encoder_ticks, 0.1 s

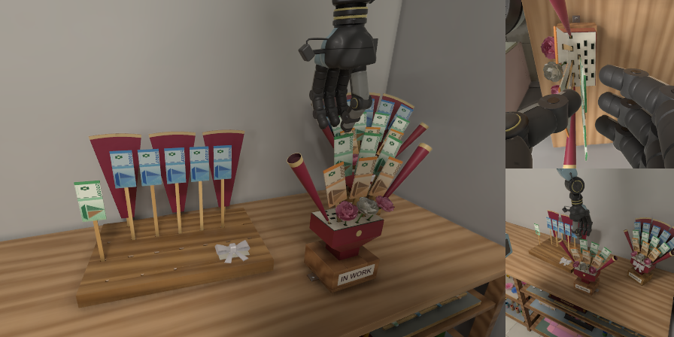R joints -3 40 -27 119 31 21 -36, 609 -220 402, 7 -13 -99, 98 -17 9, 17, tips 0 -21 176, 30 18 178, 0 19 178, -30 18 178. Torso joints 822. Base. Camera 188 232 490, 82 -47 -33, -49 -87 3
2012,2501,1741,3403,2406,2287,1637,17,0,-21,176,30,18,178,0,19,178,-30,18,178,822,0,0,2048

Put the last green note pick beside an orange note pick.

1938,2499,1710,3392,2421,2319,1677,18,0,-22,175,30,19,178,0,19,178,-30,19,178,822,0,0,2048
